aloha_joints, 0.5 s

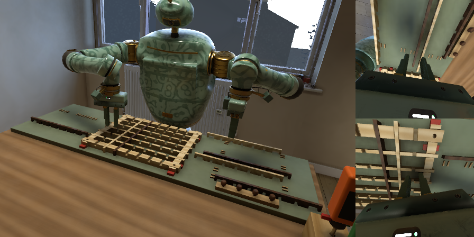R joints 100 25 -83 98 -133 116 17, 527 -79 852, 0 0 -100, 29 -96 0, 22. L joints 87 69 -58 112 139 -135 1, 479 365 905, 0 0 -100, 100 0 0, 30. Torso joints 186. Base. Camera 1196 416 1231, -87 -30 -39, -36 93 8
[1.517, 1.206, -1.004, 1.954, 2.432, -2.349, 0.018, 0.28, 1.752, 0.430, -1.455, 1.708, -2.329, 2.030, 0.299, 0.20, 0.186, 0.000, 0.000, 0.000]

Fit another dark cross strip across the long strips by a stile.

[1.517, 1.206, -1.005, 1.954, 2.432, -2.350, 0.019, 0.28, 1.814, 0.581, -1.527, 1.722, -2.237, 1.954, -0.178, 0.20, 0.186, 0.000, 0.000, 0.000]
